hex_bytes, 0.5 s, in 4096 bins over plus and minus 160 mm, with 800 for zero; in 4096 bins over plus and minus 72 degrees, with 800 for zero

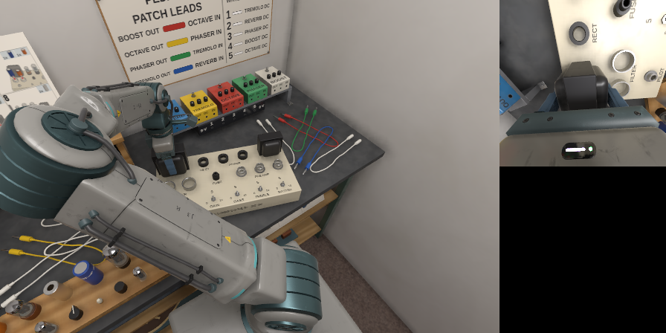R -237 562 498, 0 100 0, 25 0 -97, 76. Base. Head -30 50. Camera 666, 0 76 65, 100 0 0

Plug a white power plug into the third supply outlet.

7FCA327F98047FD73B6607FE8007FD800800
